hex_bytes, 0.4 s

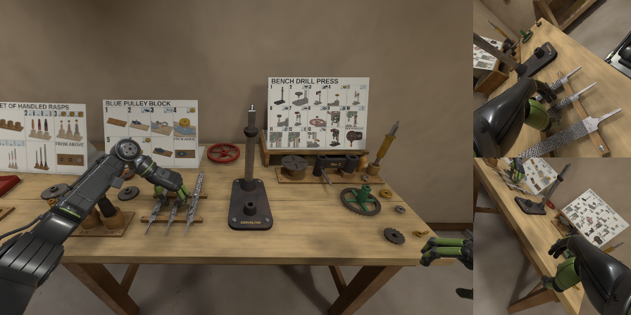R 415 400 168, -13 97 21, -50 -25 83, 48, tips 15 16 124, 24 78 125, 6 79 125, -10 41 65, -21 39 60. L -214 482 427, 0 100 -1, -100 0 1, 33, tips 15 -24 124, 24 -71 125, 6 -72 125, -10 -40 65, -21 -39 59. Base. Camera 516, 0 57 82, 100 0 0

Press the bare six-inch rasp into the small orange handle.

8008008008008008008038008008008008008008008008008008008008008008008007FB83B800800800A7A7FE8198028007FE80080080580080080080080280280D800800800
